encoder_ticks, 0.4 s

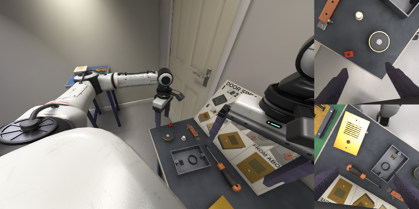R joints 107 11 -84 97 108 -96 88, 372 17 232, 0 0 -100, 0 100 0, 128. L joints 71 66 -71 107 84 -94 -34, 427 342 79, 0 0 -100, -96 -29 1, 88. Torso joints 378. Base. Camera 127 63 517, 53 57 -62, 73 -68 0
3264,2172,1087,3156,3273,953,3053,128,2856,2804,1239,3271,2999,981,1663,88,378,0,0,2048

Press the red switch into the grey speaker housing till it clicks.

3264,2171,1087,3156,3273,953,3054,128,2863,2707,1232,3162,2965,978,1623,41,378,0,0,2048
